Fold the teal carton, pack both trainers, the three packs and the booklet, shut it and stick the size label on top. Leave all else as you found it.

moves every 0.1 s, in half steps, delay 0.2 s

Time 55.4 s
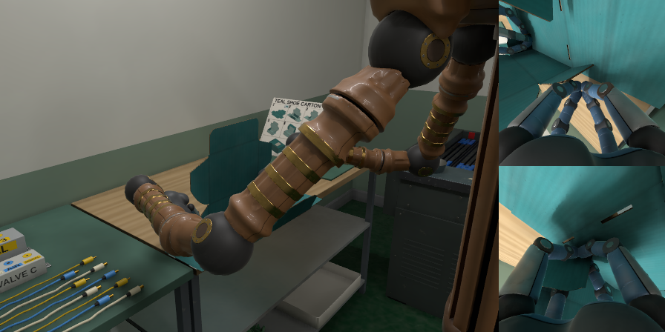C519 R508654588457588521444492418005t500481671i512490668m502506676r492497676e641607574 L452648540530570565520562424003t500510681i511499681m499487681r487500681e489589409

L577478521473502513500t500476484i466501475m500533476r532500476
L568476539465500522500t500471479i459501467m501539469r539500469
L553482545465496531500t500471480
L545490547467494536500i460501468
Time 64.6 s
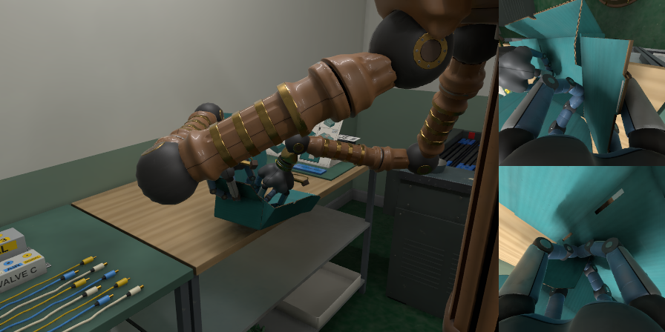C519 R508652589458588521445493417003t500480672i511489668m499502673r491493677e641606575 L489623545524592531518527405008t500519670i509502665m499492664r487508667e465559421

L505520503500498500500t500498499i498498501m501500502r505492499
L497524496496498503500t500500501i502498503m501496504r501492501
L495532493487500511500t500502501i504498504m501494505r499492502
Rm501477483 L497536494477500517500t500503502i506498505m501493505r498492502
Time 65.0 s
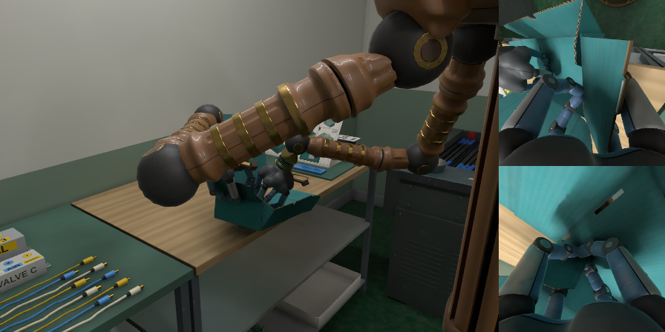C519 R508652589458588521445493417003t500480672i511489668m499503673r491493677e641606575 L488624544524592532519528406008t500519671i509502665m499492665r487508667e465560419

L498532495473502520500i506499504m501493504r498493501
Rm501476482 L500526496475504521500t500498501i499500501m501500501r501494501
L501522498476502519500i498500501
L501520498476502519500t500498500e489468567
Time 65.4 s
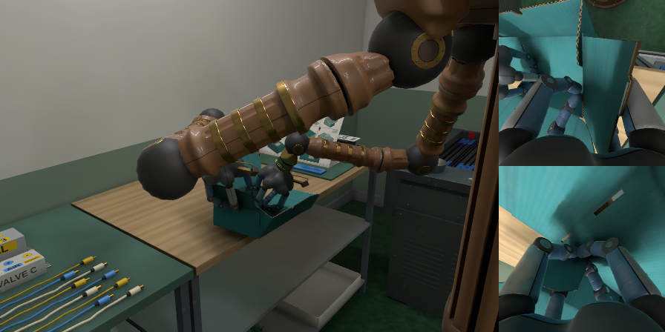C519 R508653589458588521445493417003t500480672i511489668m499503674r491494678e641606575 L486630542516596521519518403017t500522673i514500670m499485670r483505670e464557424

L501518498476502519500t500497499i498500500r506495498
L501516498481502515500t500497500m500502501
L502510501488502509500m500501501
Lr504496499
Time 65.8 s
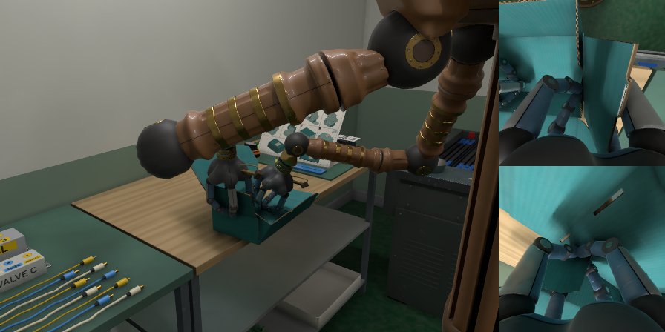C519 R507654589457588521444493417004t500480672i511489668m499504674r490495678e641606574 L485635540504600505517504402015t500521674i513500671m500487670r483504672e462551435

hold
Lt500497499i497499500m500502500r507496498
L502500501500500500500
Lt500496499
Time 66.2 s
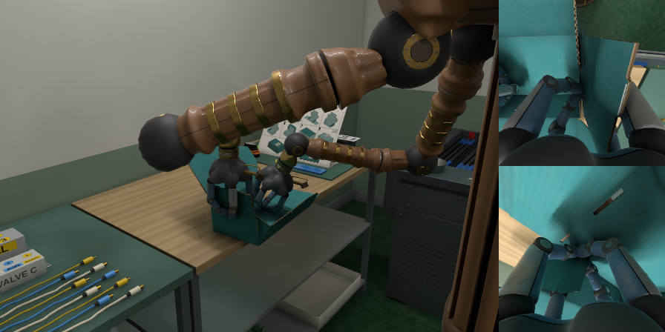C519 R507654589458588521444493417004t500480672i511489668m499504674r490495678e640606574 L484635539501600500517500401013t500520674i512501671m500487671r484505672e462550439

Li497499499m500503499r507496497
Lt500496499
L504502502t500497499r505497498
Lt500500499i499500500m501500500r501499500
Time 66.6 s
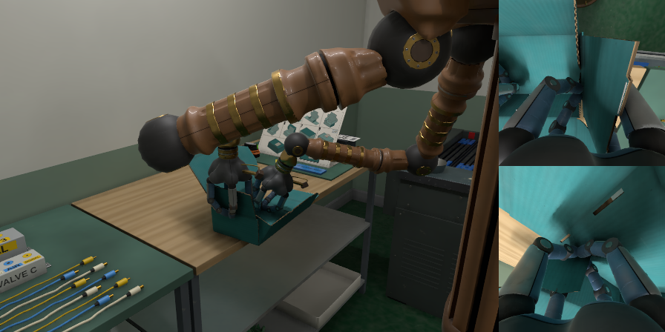C519 R507654589458588521444493417004t500480672i511489668m499504674r490495678e641606574 L484635539502600501518501402010t500518675i511501672m499489672r485505673e462551438

Lt500501500i501500500m500499500r499500500
Lt500502500i502500500m500498500r498500500
Lt500502500i503499500m500497500r498499500
Lt500502499i503499500m500496500r498498499
Lt500503499i503500500r498498499
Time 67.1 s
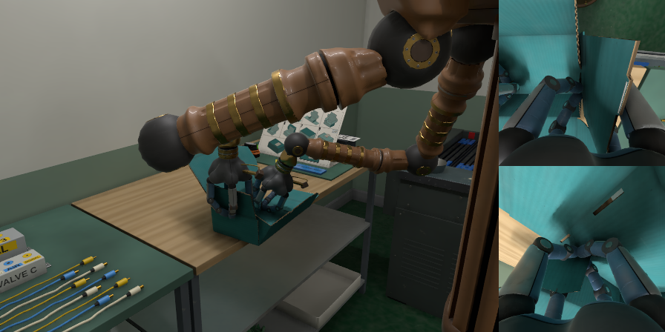C519 R507654589458588521444493417004t500480672i511489668m499504674r490495678e641606574 L484635539501600501518501402014t500521675i512501672m499488672r483506673e462551438

Lr498498499
Lm500497501r499497500
hold
L504498497500500500500
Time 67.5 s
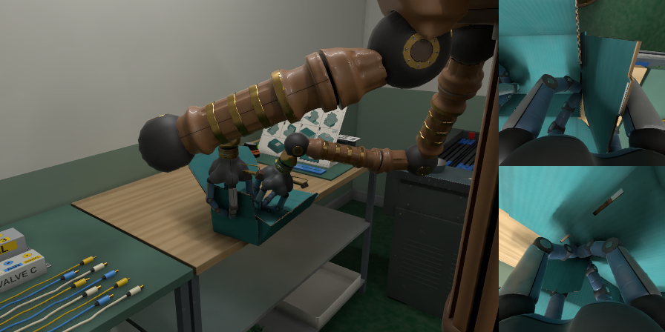C519 R507654589458588521444493417004t500480672i511489668m499504674r490495678e641606574 L484635539501600501518501402021t500525675i515501672m499485671r479506673e462551438

L508486493505498496500t500498499
L511474488512496491500r502497499
L503466481521496486500t500498500m500501500
L494460481528498481500
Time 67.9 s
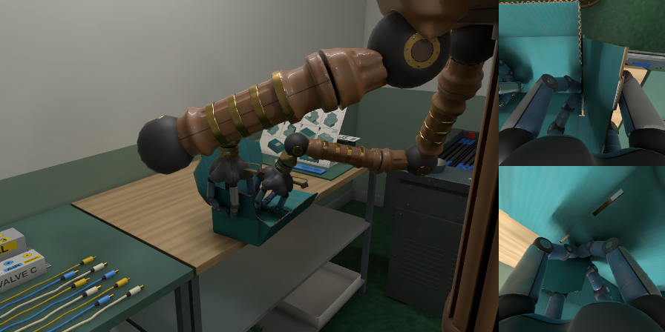C519 R507654589458588521444493417004t500480672i511489669m499504674r491495678e640606574 L486633539504600504519503402022t500524675i515501672m499483672r479504674e462551436

L490460481532500479500r502499499
L492466485532500479500r502500499e523532408
L495472488532500479500e528534419
L498476492532500479500
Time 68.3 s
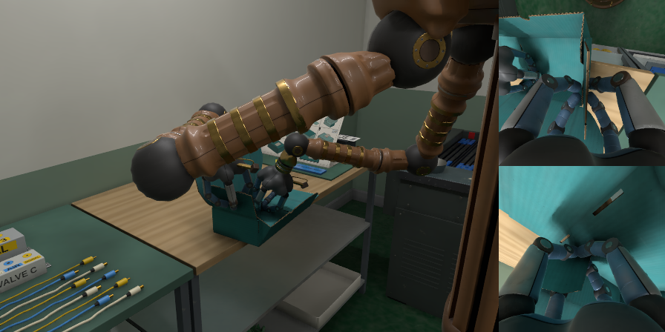C519 R507654589458588521444493417004t500480672i511489669m499504674r491495678e640606574 L485624536517595526522522405020t500523675i515501672m499484672r480503673e464556417

L498476492532500479500r501501500
L498478492532500479500r500501500
L497488494532500479500
L497496494532500479500
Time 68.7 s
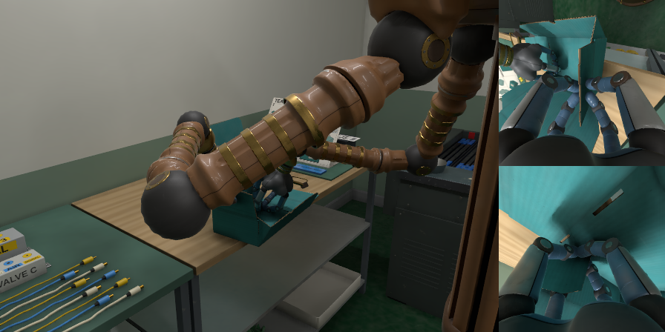C519 R507654589458588521444493417004t500480672i511489669m499504674r491495678e640606574 L485618535531582547527540412020t500523675i515501672m499484672r481504673e471565400

L498498495530500478500
L498500495530500478500
L497500496532500479500t500500499e562558486
L497498496532500479500t500499499r500499500
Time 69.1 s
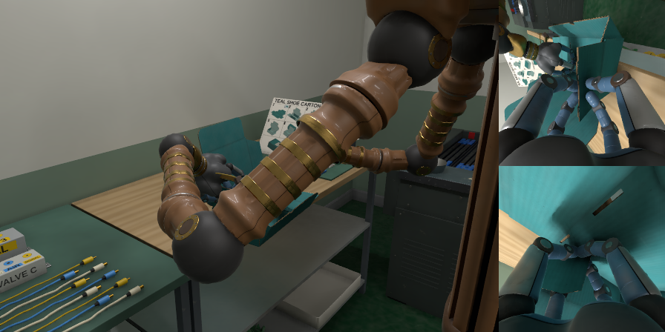C519 R507654589458588521444493417004t500480672i511489669m499504674r491495678e640606574 L485616534543563565535554424022t500524675i517500673m500483673r480505673e484578390

L499500497532500479500
L501500498529500480500i496501498
L504500502518500487500t500498500i494502496m497504497
Lt500498500i493503495m496505496r500499501
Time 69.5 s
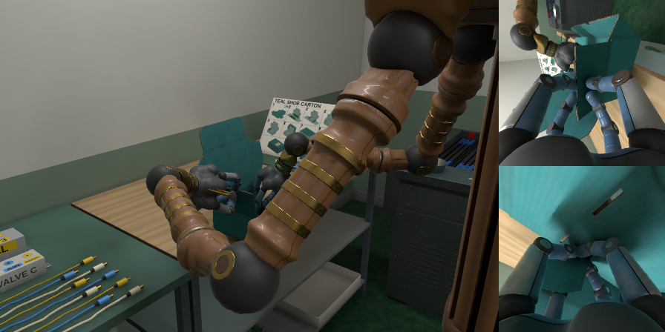C519 R507654589458588520445493417004t500480672i511489669m499504674r491495678e640606574 L484616533551539576544565438025t500525675i520499675m502480674r480505672e498590389

Lt500497500i492504494m495506495
Li491504493m495507494r500498501
L504498505t500504502i500505496m495499497r492497504
L504496502504498497500t500511504i508505499m494491500r484495506
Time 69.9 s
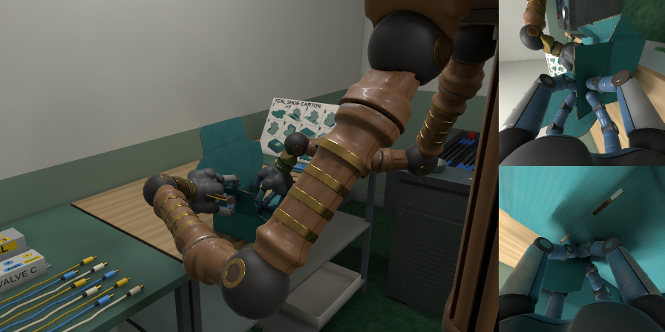C519 R507654589458588520445492417004t500480672i511489669m499504674r490495678e640606574 L484615533553534578545566440025t500524675i520498675m502479674r480505672e502594390

L504494502505496496500t500512505i510505501m494489502r482494508
L502492496t500515503i516502503m498483504r478493506
L500492496t500510501i516498504m502485504r479495503
L502494501t500505500i512497504m503489503r483497501
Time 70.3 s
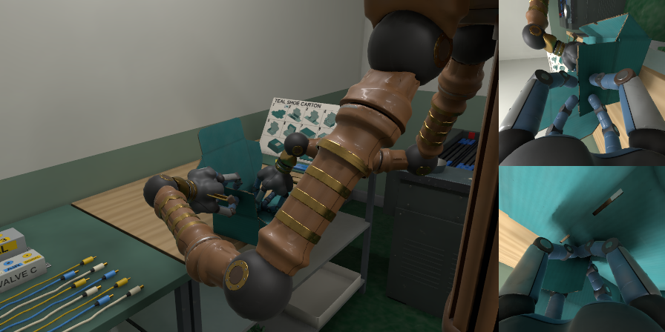C519 R507654589458588520445492417004t500481672i511489669m499504674r491495678e640606574 L484614533552532579547567442045t500535679i528503674m496471675r465500679e503595390

L507496508m503495502r493500500
L512496516496500503500r505502499e483490502
L514496521489500508500r509503498e470478502
L515496522483500511500r509502498e461472504
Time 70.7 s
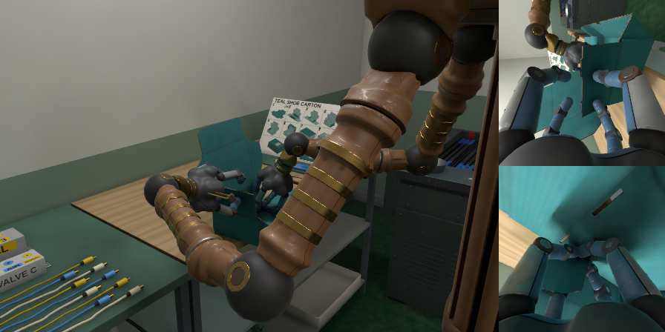C519 R507654589458588520444493417004t500480672i511489669m499504674r491495678e640606574 L484613533552532579547567442065t500543679i542500679m500458679r448497681e503595389

L519496524482500513500r507502499e455466507
L518498526481500515500r505501499
L515496522482500513500
L511496513r503500499
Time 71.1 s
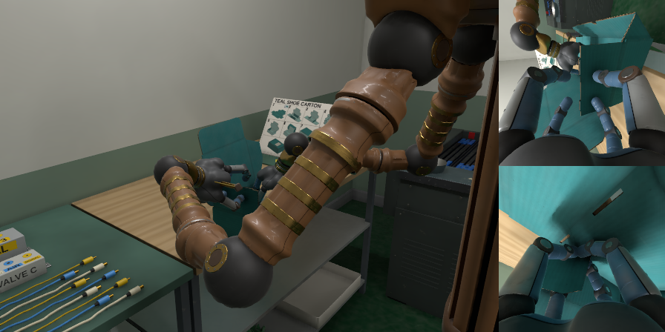C519 R507654589458588520444493417004t500480672i511489669m499504674r491495678e640606575 L487613538549546574542563434065t500543679i542500679m500457679r457500679e495589390

L504498505497500501500
hold
Lr501499500
L502500501499500502500r500499500
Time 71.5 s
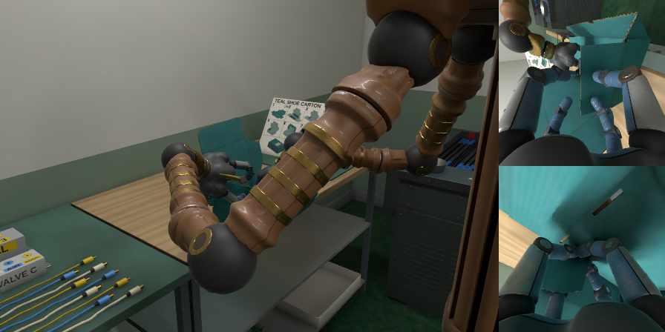C519 R507654589458588520444493417004t500480672i511489669m499504674r491495678e640606574 L489613540547553571539560430065t500542679i542500679m500457679r459501678e489584392

L509504512489500508500
L520506527479500514500r499499501
L526510537475500516500r498500501
L526514537476500514500e445454555
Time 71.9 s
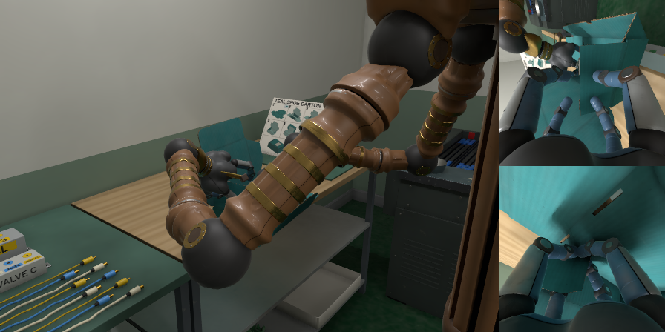C519 R507654589458588520444493417004t500480672i511489669m499504674r491495678e640606574 L490614542545559568537557426065t500542679i542500679m500457679r460500678e487582393

L525520529482500513500r497500501
L524526520488500509500t500497500i498500500m500502500r501500501
L516524509493500505500t500494500i495500500m500505500r504500500
L507518499495500504500t500494500i493500500m500506500r507501500
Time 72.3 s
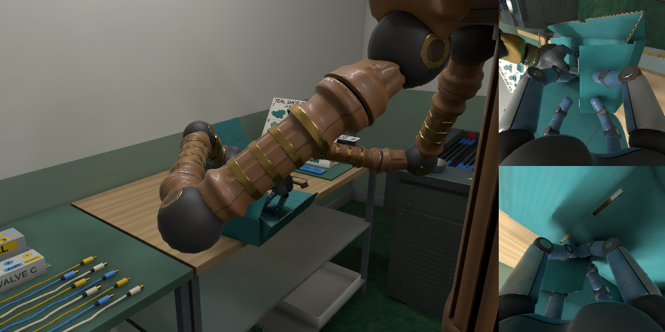C519 R507654589458588520444493417004t500481672i511489669m499504674r491495678e640606574 L495618548538573557531548418065t500542679i542500679m500458679r458499679e476573404

L501514494496498503500t500490500i489500500m500511500r511501500
L497512494496498503500t500494500i488500500m500512500r511501500
L495512493496500503500t500492500i487500500m500512500r512501500
L497510494496500503500t500489501i487500500m500513500r512501500
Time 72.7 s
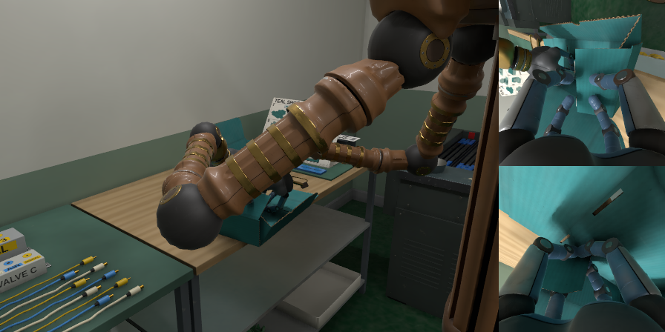C519 R507654589458588520444493417004t500480672i511489669m499504674r491495678e640606574 L496622548535576554530546416046t500531679i534500679m500466679r467499679e475573406

L497510494496500503500t500489501i487500500m500513500r512501500
L497510496496500503500t500489500i493500499m500509499r506500499
L498508499t500495500i493500499m500507499r506500500
L500504500496500503500t500492496i486500493m500514493r513500494
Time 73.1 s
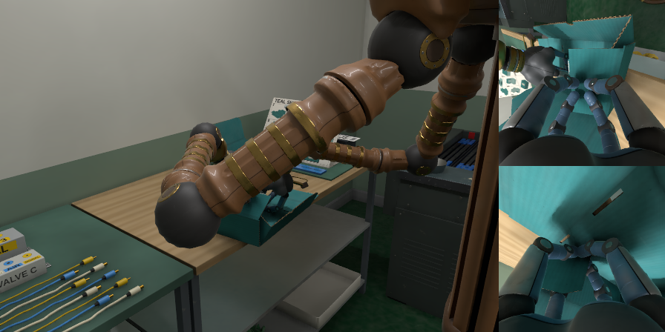C519 R507654589458588520444493417004t500480672i511489669m499504674r491495678e640606574 L495624546534578552529544415018t500518679i519500680m500481680r481500679e475572406

L504502505487500507500t500483489i471500482m500528482r528500483
L509500509477500513500t500478485i466500475m500533475r533500475
L508500511472502519500t500483489i472500480m500527481r527500481
L508500514472502519500t500505503i504500503m500495503r496500503e462444579
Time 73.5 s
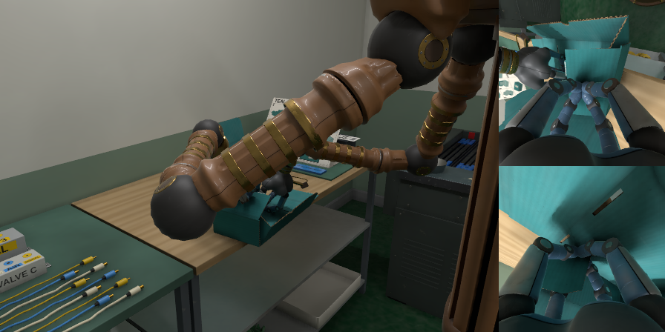C519 R507654589458588520444493417004t500480672i511489669m499504674r491495678e640606574 L495624546531583546528538412001t500510676i510500676m500490676r490500676e473570408

R502500501500500500500 L499500497511498492500t500501500i497500498m500502499r502500499e515520472
Lt500491495i485500491m500514491r515500491
Ri488511493 Lt500482489i473500481m500526482r526500482
Lt500483489m500526482r526500482
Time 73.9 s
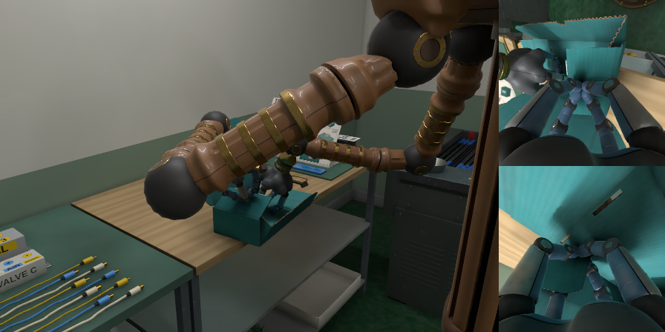C519 R507654589459589521444494417004t500481672i512489669m500504674r491495678e639606575 L494625547528586542528535410004t500512677i511500677m500488677r489500677e468565415

hold
R504506497t500512493i484511489m500471476r535504472 L505500503499500502500t500487492i478500486m500521486r521500486
R504516493497500505500t500514491i481511486m500468473r538504468 L504500505493500505500t500489493i481500488m500518488r518500488
R505526487494498506500t500515491m500467472r538504467 L506500506485502510500t500504502i503500502m500496502r496500502
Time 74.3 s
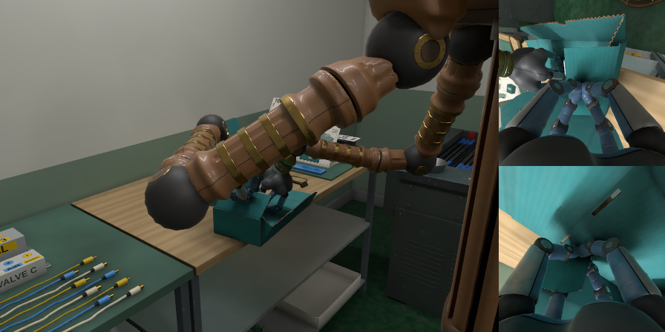C519 R507654589459589521444493417004t500481672i512489669m500504674r491495678e640606575 L495624546529586543527536411000t500510676i510500676m500490676r490500676e470567412

R504528488495498504500 L507500508483502514500t500499499i496500498m500503498r504500498
Rr539505466 L506500510484500512500t500493496i489499493m500511494r512500493
R503528490495500504500 Lt500489494i484499490m500516491r516500490
L501500503496500503500m500515491
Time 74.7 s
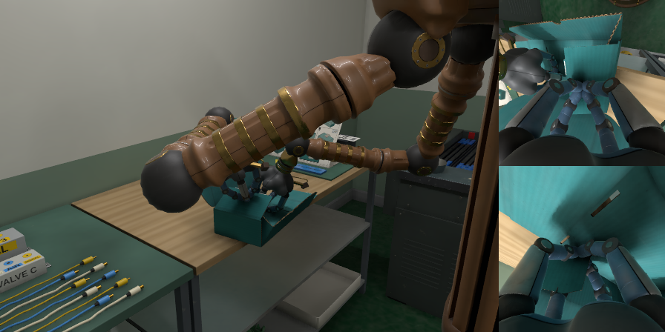C519 R508654588457588520445492417003t500481672i511489669m500504674r491495678e641606574 L496624547522591534524529407005t500513677i510501677m500488677r489501677e467562419

hold
Lt500502502i504499502m500496502r496499502
Lt500507502i508499502m500492502r492499502
L500504496t500510501i512499502m500489502r489499502
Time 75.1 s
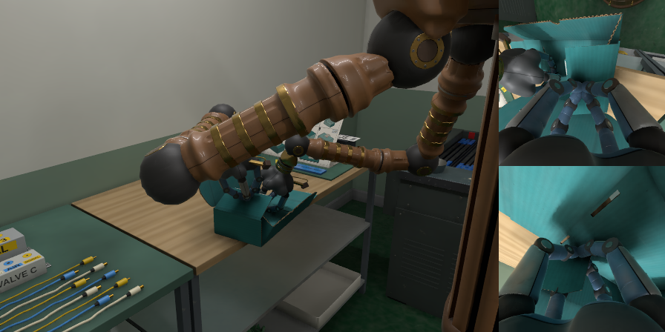C519 R508654588457588520445492417003t500481672i511489669m500504674r491495678e641606574 L496624548521593531524526406002t500512677i510501677m500490677r490501677e465560423

L500506491499500502500t500504501i506500502m500495502r496500501
L499506490496498503500t500506500i510500502m500490502r493500501
L496506491t500503500i508501501r496500500
L497506489t500508500i514501501m499486501r491500500
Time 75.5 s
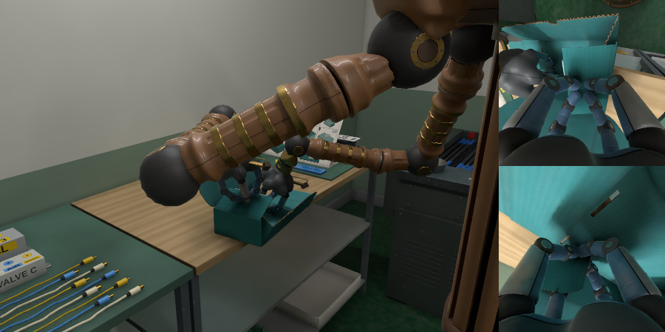C519 R508654588457588520445492417003t500481672i511489669m500504674r491495678e641606574 L495625546520593531524526406018t500520679i518499678m501482678r481500679e466560422

L497506489497500501500t500502500i509501501m499492501r497500500
L497506489496500503500t500506500i512501501m499488501r493500500
L498504492t500503500r496500500
L498504492497498501500t500509500i512501500m498487500r491500500
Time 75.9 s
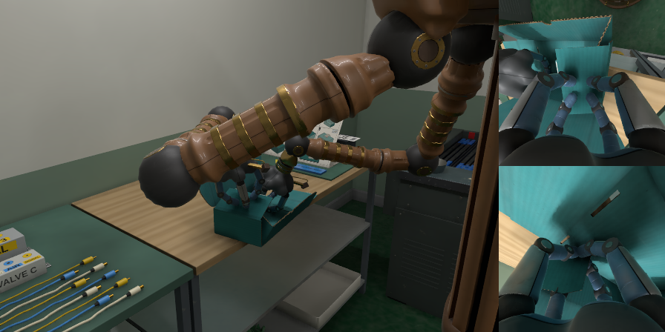C519 R508654588457588520445492417003t500481672i511489669m500504674r491495678e641606574 L494626544519594530524525406034t500526679i529500679m501472679r474500679e466560420

L499506490497498501500t500504500i507501500m499492500r496500500
L497506489496500503500t500508500i511501500m499488500r492500500
L496506491t500504500i507501500m499492500r495500500
L496506491497498501500t500509500i511501500m499489500r490500500
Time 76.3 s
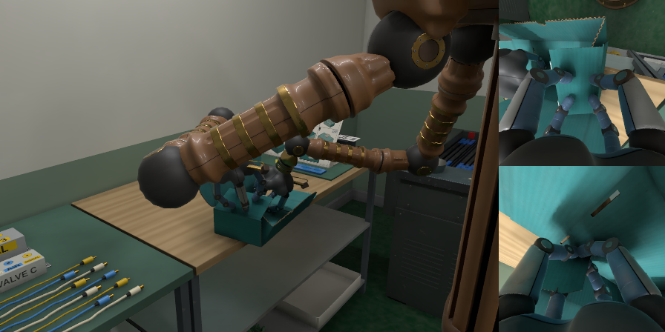C519 R508654588457588520445492417003t500481672i511489669m500504674r491495678e641606574 L493627542518594528525524406052t500533679i539500678m500461678r467500679e466560419

L498504492497498501500t500505500i507500500m499493500r494500500
L501504494t500509500i511500500m499489500r491500500
L501504498t500512500i515500500m499486500r488500500
L504510502504500497500t500516500i520500500m499480500r484500500e502504496
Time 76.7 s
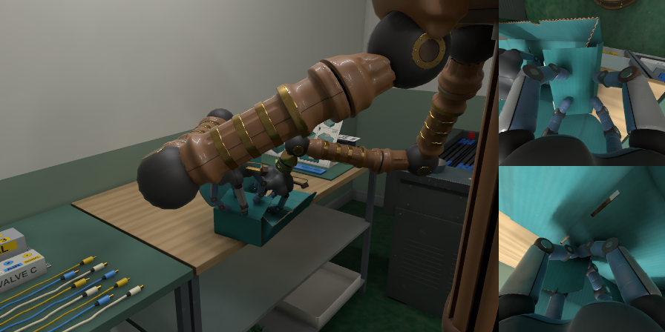C519 R508654588457588520445492417003t500481672i511489669m500504674r491495678e641606574 L492628540517595527525522406070t500541679i548500678m500452678r459500679e466560418

L505518507509500496500t500517500i524500499m500477499r482500500
L507524508513500493500t500517500i526500498m500474499r482500500
L505524507513500493500t500503500i512500500m500493501r496500500
L503518504514500492500t500503500i509500500m501495501r495500500
